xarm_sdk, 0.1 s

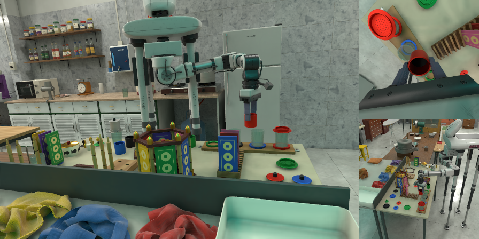R 572 369 163, 0 0 -100, 77 -63 0, 51. Base. Camera 1581 83 416, -97 -2 -24, 0 100 -8
arm.set_servo_cartesian([572.4, 368.6, 162.5, 179.9, 0.2, 50.7])
arm.set_gripper_position(395)
base.move(0.0, 0.0, 0.0)

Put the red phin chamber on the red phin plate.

arm.set_servo_cartesian([573.8, 422.6, 166.5, 180.1, 0.0, 50.7])
arm.set_gripper_position(360)
base.move(-0.1, 0.0, 0.0)
